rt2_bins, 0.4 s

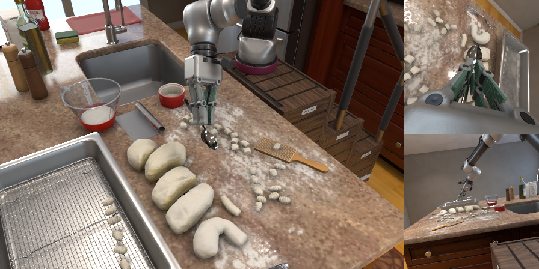R 783 386 1071, 32 57 -76, 93 -5 36, 6. Camera 1112 968 1570, -38 -67 -64, -87 49 -1

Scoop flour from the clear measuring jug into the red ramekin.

0 161 59 140 114 127 108 255
